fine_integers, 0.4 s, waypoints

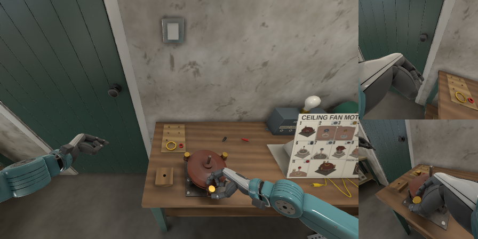R 333 -120 102, -15 69 -71, 98 21 0, 19, tips 15 23 124, 15 71 125, 7 43 74. L 461 285 200, 44 -63 -64, -82 -57 0, 0, tips 21 -44 80, 18 -48 124, 6 -44 74. Base. Head 0 43. Camera 137 0 630, 73 0 -68, 0 -100 0
33288,-11993,10231,-15404,-19162,-6362,1893,1521,2309,12416,1499,7085,12526,656,4320,7407,46072,28472,19983,22483,-11763,10523,0,2113,-4381,8030,1764,-4754,12415,590,-4376,7428,0,0,0,-15,7496

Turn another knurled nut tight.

33557,-12370,10234,-11179,-21279,-4581,1867,1537,2311,12415,1570,7084,12551,652,4329,7428,46050,28437,19997,22476,-11765,10524,0,2163,-4432,8046,1764,-4762,12418,593,-4345,7427,-20,-5,-6,-27,7482
